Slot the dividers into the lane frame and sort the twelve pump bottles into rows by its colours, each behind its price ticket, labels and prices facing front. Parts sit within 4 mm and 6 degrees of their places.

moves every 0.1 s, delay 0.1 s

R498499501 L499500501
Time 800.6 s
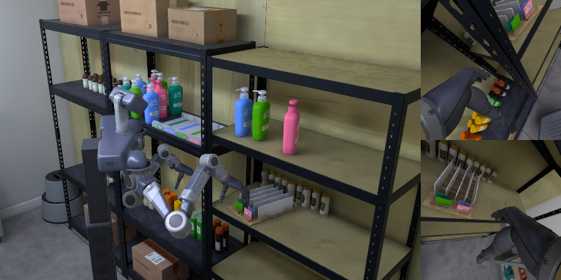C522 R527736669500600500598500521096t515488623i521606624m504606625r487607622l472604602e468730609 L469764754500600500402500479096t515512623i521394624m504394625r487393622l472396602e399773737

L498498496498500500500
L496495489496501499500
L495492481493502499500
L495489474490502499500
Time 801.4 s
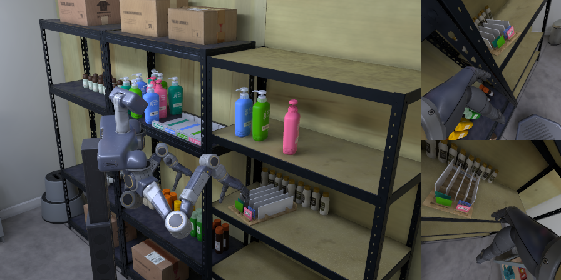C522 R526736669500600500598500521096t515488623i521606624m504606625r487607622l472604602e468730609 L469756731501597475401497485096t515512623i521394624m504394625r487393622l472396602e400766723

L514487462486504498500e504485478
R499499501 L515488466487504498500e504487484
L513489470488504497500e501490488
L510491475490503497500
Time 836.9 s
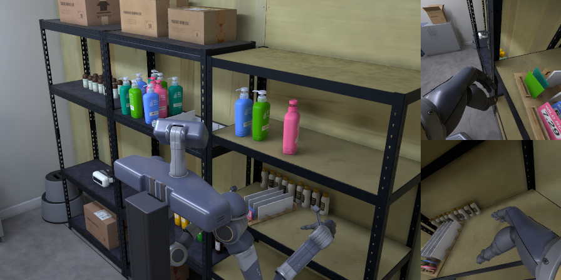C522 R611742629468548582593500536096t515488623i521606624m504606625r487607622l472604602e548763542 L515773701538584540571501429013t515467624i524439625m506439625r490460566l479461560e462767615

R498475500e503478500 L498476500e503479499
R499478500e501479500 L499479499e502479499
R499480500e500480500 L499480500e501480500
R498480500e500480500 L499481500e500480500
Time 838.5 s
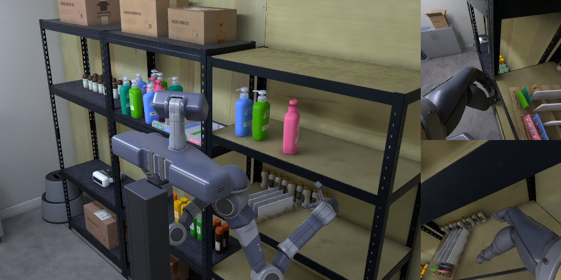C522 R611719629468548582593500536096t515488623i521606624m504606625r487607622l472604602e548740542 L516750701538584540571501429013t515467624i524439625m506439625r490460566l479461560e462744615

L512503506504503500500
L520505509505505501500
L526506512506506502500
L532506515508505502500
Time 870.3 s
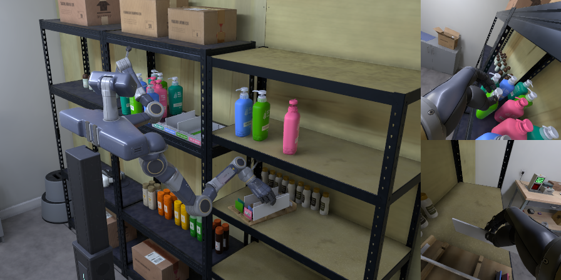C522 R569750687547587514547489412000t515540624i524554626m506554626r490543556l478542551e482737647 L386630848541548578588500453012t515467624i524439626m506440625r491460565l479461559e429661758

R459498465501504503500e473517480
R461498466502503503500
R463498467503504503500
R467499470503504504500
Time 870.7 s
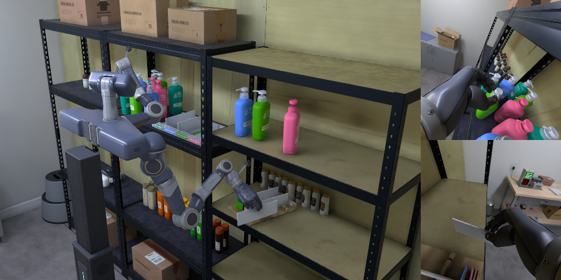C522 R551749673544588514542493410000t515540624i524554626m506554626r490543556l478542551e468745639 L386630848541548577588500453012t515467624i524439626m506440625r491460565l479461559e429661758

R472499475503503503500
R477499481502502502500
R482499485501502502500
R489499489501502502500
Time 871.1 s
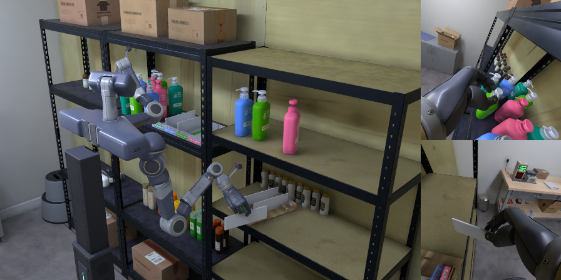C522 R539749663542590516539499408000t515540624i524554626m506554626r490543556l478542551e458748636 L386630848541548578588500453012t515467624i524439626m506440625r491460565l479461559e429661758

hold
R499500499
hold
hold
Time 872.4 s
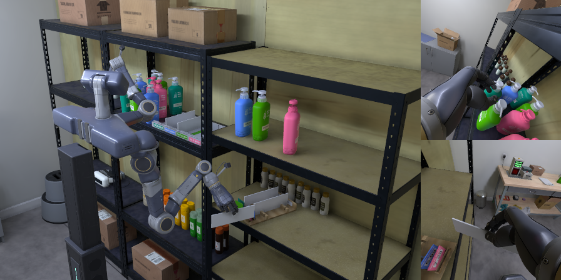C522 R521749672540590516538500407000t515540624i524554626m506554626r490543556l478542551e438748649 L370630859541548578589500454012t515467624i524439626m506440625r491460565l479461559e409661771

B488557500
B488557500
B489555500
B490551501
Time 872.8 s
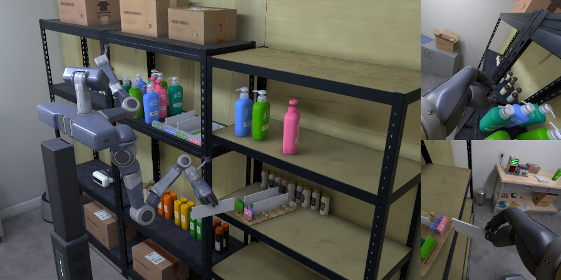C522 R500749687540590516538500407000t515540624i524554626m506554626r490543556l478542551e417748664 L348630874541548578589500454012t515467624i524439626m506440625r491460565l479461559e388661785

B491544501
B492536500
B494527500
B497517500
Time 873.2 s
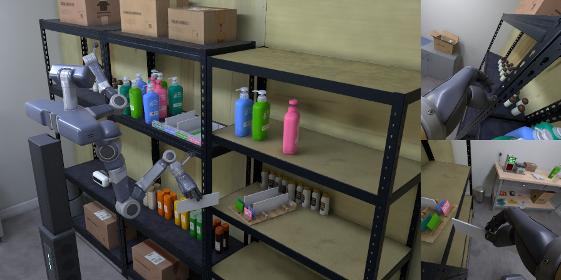C522 R483749699541590516538499407000t515540624i524554626m506554626r490543556l478542551e402748674 L331631886541548577589499454012t515467624i524439626m506440625r491460565l479461559e374661795

hold
hold
hold
hold
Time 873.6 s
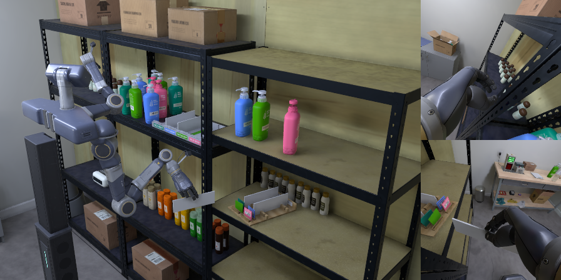C522 R482749700540590516538500407000t515540624i524554626m506554626r490543556l478542551e402748675 L330630886541548578589500453012t515467624i524439626m506440625r491460565l479461559e373662796

hold
hold
hold
hold
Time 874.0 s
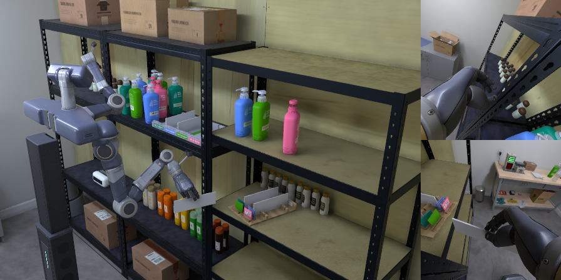C522 R482749700540590516538500407000t515540624i524554626m506554626r490543556l478542551e401748675 L329630886541548578589500454012t515467624i524439626m506440625r491460565l479461559e372661796

hold
hold
R496492500501499497500 L500499498
R490482503502498494500
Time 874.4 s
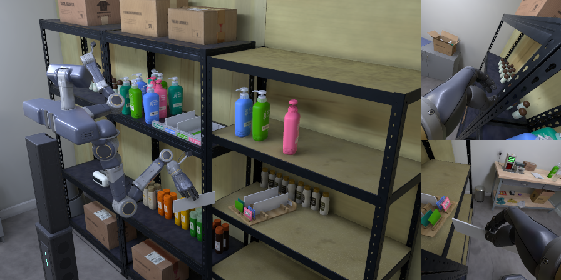C522 R482749700541590517538500407000t515540624i524554626m506554626r490543556l478542551e401748675 L330630886541548578589500454012t515467624i524439626m506440625r491460565l479461559e372661796

R484473507503497491500i498491496m500490495
R482467508503496488500
R480461509503495486500
R478458511503494485500
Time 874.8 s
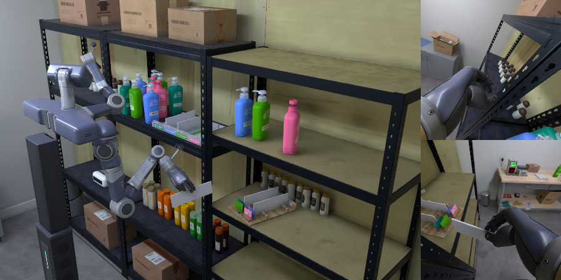C522 R476736704553582523543497410000t515540624i524554625m507554626r490543556l478542551e397749675 L329630886541548578589500454012t515467624i524439626m506440625r491460565l479461559e372661796

R477456512503493484500
R477456512502492484500
R478457512501492484500
R478458512500491484500
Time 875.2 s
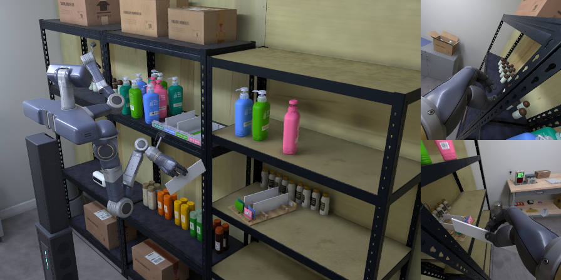C522 R466715710568566532551489415000t515540624i524554625m507554626r490543556l478542551e397749676 L330630886541548578589500454012t515467624i524439626m506440625r491460565l479461559e372661796

R479461512497491485500e512498504
R482466513495491487500e516497505
R487472515493491489500e520496509
R493476517492492491500e521495515
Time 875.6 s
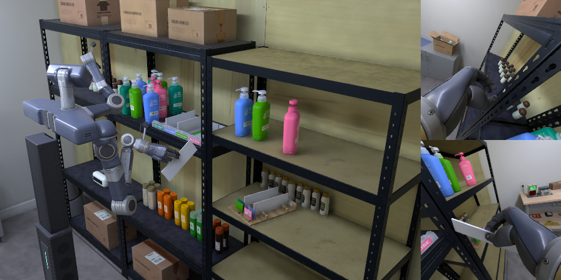C522 R458699716576552539558472424000t515540624i524554625m507554626r490543556l478542551e403747679 L329630886541548578589500454012t515467624i524439626m506440625r491460565l479461559e372661796

R500475525493494493500e525490528
R506472534495495495500e525486539
R511472539496496496500e520484543
R515473540497497497500e512483543
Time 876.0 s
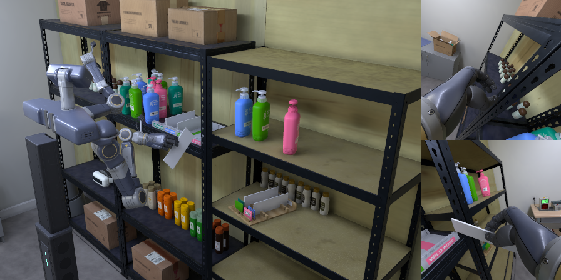C522 R460687729577549541561459433000t515540624i524554625m507554626r490543556l478542551e414741694 L330630886541548578589500454012t515467624i524439626m506440625r491460565l479461559e372661796

R517474541499498498500e511481540
R518475540500499498500e515477535
R520476540
R522478540501500500500
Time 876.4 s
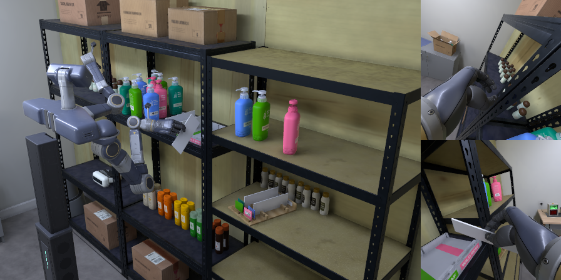C522 R468676749578548541562456435000t515540624i524554625m507554626r490543556l478542551e420731711 L329630887541548578589500454012t515467624i524439626m506440625r491460565l479461559e372661796

R524479540501501501500
R526479539500501502500
R528481537500502505500
R530484533500502507500
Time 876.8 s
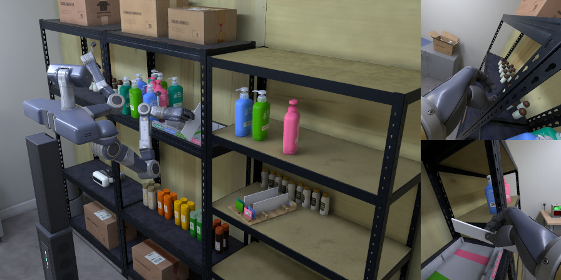C522 R479667767577551540562458434000t515540624i524554625m507554626r490543556l478542551e425717724 L330630886541548578589500454012t515467624i524439626m506440625r491460565l479461559e372661796

R531489524499502509500
R530494515498503512500
R529500506498504514500t502516494i498493497
R527505498497504516500
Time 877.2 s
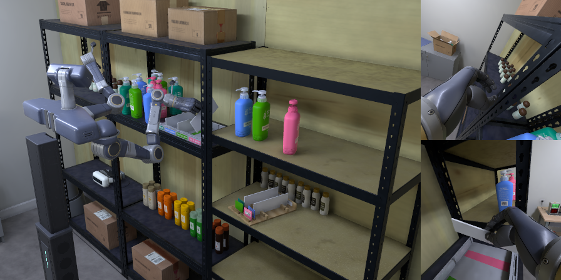C522 R492663778568564535566467432000t515540624i524554625m507554626r490543556l478542551e428701732 L329630887541548578589500454012t515467624i524439626m506440625r491460565l479461559e372661796

R526509492497504517500
R525510490497504516500
R523511489497504516500
R520511490497503515500
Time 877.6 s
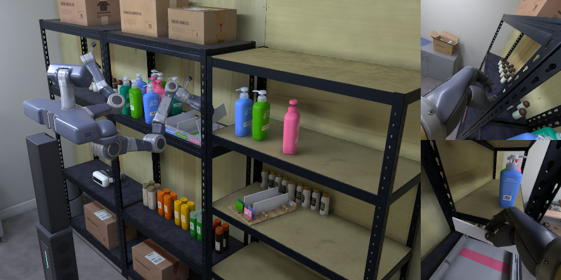C522 R503668775552581528568481429000t515540624i524554625m507554626r490543556l478542551e432689734 L330630886541548578589500454012t515467624i524439626m506440625r491460565l479461559e372661796

R517510491497502512500
R513509493498502510500
R508510494499502507500
R504511496
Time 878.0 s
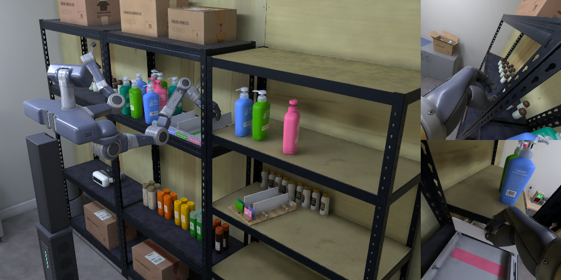C522 R510673772537590523568491427000t515540624i524554625m507554626r490543556l478542551e435681733 L330630886541548578589500454012t515467624i524439626m506440625r491460565l479461559e372661796

R501508498500500501500
hold
hold
hold
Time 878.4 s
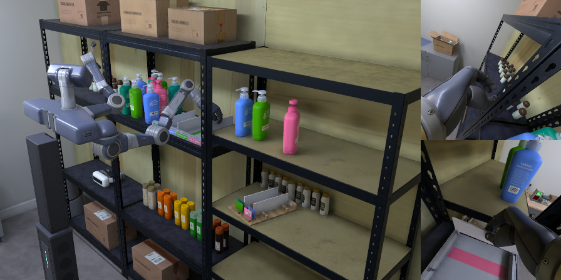C522 R511676772535591523568492427000t515540624i524554625m507554626r490543556l478542551e435682733 L330630886541548578589500454012t515467624i524439626m506440625r491460565l479461559e372661796

R499500499499500500500
R500502500499500501500
R500502500499499502500
R500502500499499501500
R500503499499500501500
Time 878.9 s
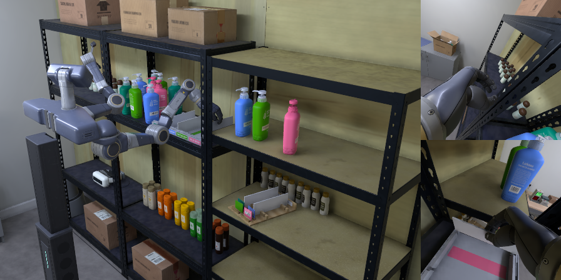C522 R511677772533592522568493427000t515540624i524554625m507554626r490543556l478542551e435681733 L330630886541548578589500454012t515467624i524439626m506440625r491460565l479461559e372661796

R499504498
R499504498
R499504498
R500502499
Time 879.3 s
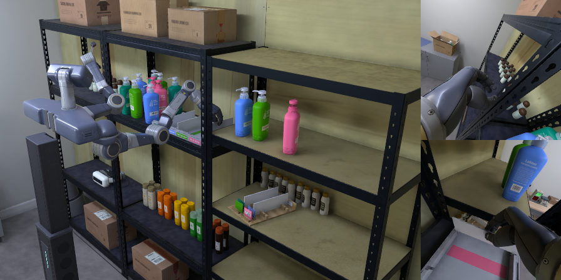C522 R511679773532592521568492427000t515540624i524554625m507554626r490543556l478542551e435682733 L330630886541548578589500454012t515467624i524439626m506440625r491460565l479461559e372661796

R501502500500500499500
R501503500i499493498m498490494
R500505499501500499500
R499506498
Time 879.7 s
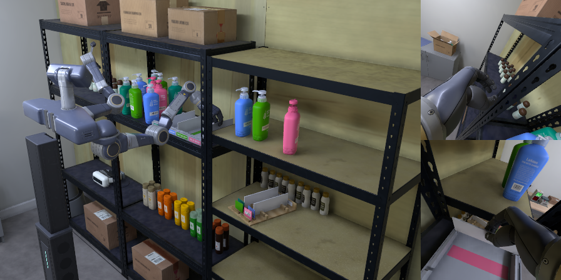C522 R512680773533592521568492427000t515540624i524554625m506554626r490543556l478542551e435683733 L329630886541548578589500454012t515467624i524439626m506440625r491460565l479461559e372661796

R498507497501500500500
hold
R498503496500500500500
hold
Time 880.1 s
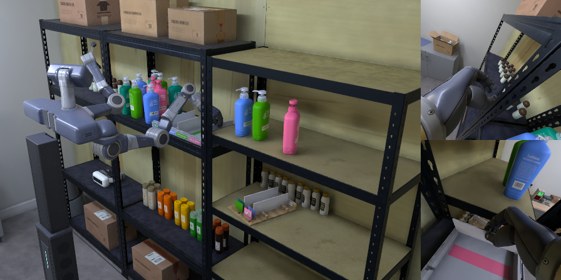C522 R512682773534591522568492428000t516540624i524554626m505554625r490543556l478542551e434686733 L330630887541548578589500454012t515467624i524439626m506440625r491460565l479461559e372661796

hold
R498505496501501500500
R497510495502501500500
R497513495503500500500
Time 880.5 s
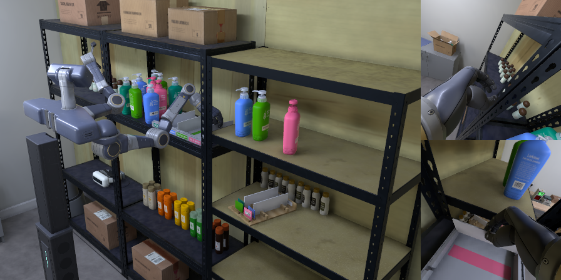C522 R512683773536590524568492427000t516540624i524554626m505554625r490543556l478542551e434688732 L330630887541548578589500454012t515467624i524439626m506440625r491460565l479461559e372661796

R497513495503500500500
R497512495502500500500
R498511495502500500500t499516494i497492497
hold
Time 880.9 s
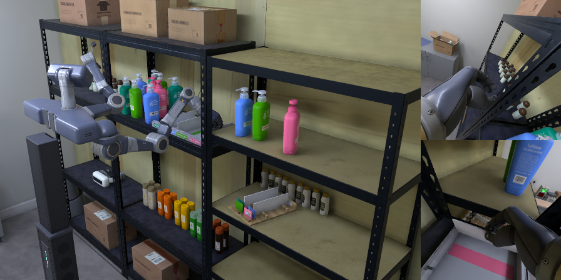C522 R511687772537589528568494427000t516540624i524554626m505554625r490543556l478542551e434694731 L330630886541548578589500454012t515467624i524439626m506440625r491460565l479461559e372661796

R498505497
hold
hold
Rt500508498i499496499m500495498
Rt501500500i501500500m500499500
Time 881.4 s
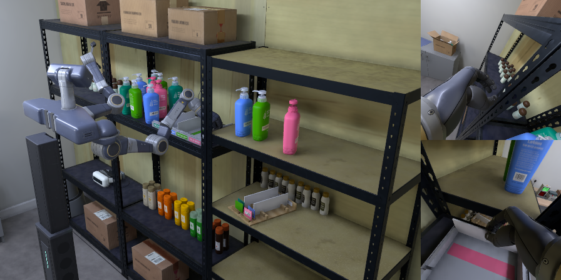C522 R511687772537588528568494427000t516540625i523555626m505554625r490543556l478542551e434694731 L329630886541548578589500454012t515467624i524439626m506440625r491460565l479461559e372661796

Rt500499500i500502500m500501500
Rt500497500i500503500m500503500
Rt499497500i500504500m500504500
Rt499494500i500505500m500506500r500499502l500499502
Rm501504500r500497503l500499504
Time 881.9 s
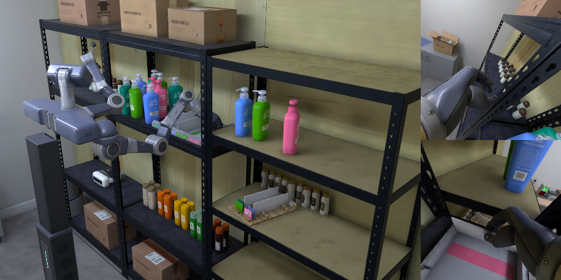C522 R511688772536589528568495427006t516537625i523558626m505558626r490543556l478542551e433694731 L330630886541548578589500454012t515467624i524439626m506440625r491460565l479461559e372661796

Rt499497500r500499505l500499503
Rr500499503l501498503
Rr500501505l501498503
Rr500499505l501499503
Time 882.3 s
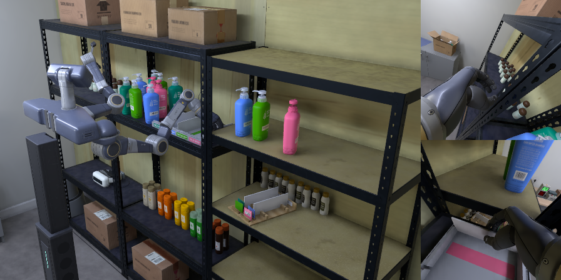C522 R511688772536589528568495427013t515533625i523561626m506561625r490541561l478539555e433694731 L330630886541548578589500454012t515467624i524439626m506440625r491460565l479461559e372661796

Rr500499505l501499502
Rl500500502
hold
hold
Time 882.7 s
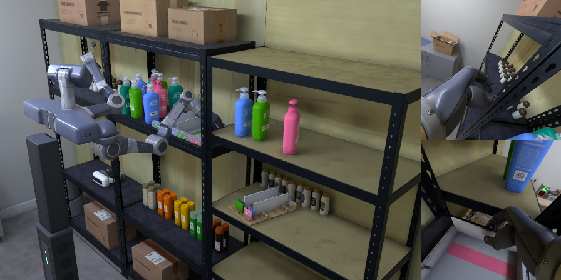C522 R511688772536589528568495427014t515533625i523561626m506561625r490540566l479538559e434694731 L330630886541548578589500454012t515467624i524439626m506440625r491460565l479461559e372661796

R499494498
R499487498500500499500
R499482499
R498481499500500499500
